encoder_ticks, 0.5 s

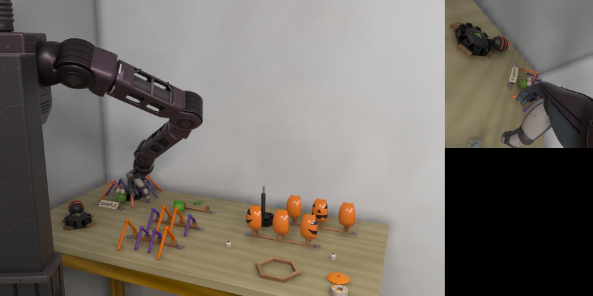R joints 44 59 -88 96 22 -25 27, 449 -243 81, 16 -21 -96, 73 68 -3, 58, tips 13 4 104, 20 75 105, 5 75 105, -8 34 55, -18 33 50. Torso joints 839. Base. Camera -1008 -462 611, 97 -4 -24, -4 -100 0
2544,2721,1042,3140,2300,1768,2357,58,13,4,104,20,75,105,5,75,105,-8,34,55,-18,33,50,839,0,0,2048

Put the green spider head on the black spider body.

2517,2758,1080,3007,2265,1860,2333,58,12,3,105,19,76,105,5,74,105,-8,34,56,-18,33,49,839,0,0,2048
